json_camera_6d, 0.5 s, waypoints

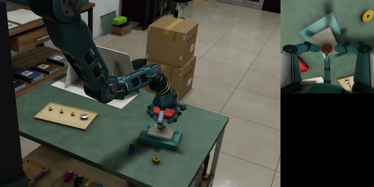R 88 125 1461, -8 88 46, -96 6 -28, 45, tips 0 -31 137, 27 15 137, -26 15 137. Base. Camera 871, 7 -88 -47
{"arm": {"position": [0.088, 0.125, 1.461], "rotation": [0.281, 0.467, -0.839, -0.956, 0.064, -0.285], "gripper": 0.045, "thumb": [0.000, -0.031, 0.137], "index": [0.027, 0.015, 0.137], "middle": [-0.026, 0.015, 0.137]}, "base": [0.000, 0.000, 0.000]}

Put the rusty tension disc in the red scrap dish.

{"arm": {"position": [0.085, 0.141, 1.469], "rotation": [0.289, 0.471, -0.834, -0.955, 0.077, -0.287], "gripper": 0.045, "thumb": [0.000, -0.031, 0.137], "index": [0.027, 0.015, 0.137], "middle": [-0.026, 0.016, 0.137]}, "base": [0.000, 0.000, 0.000]}
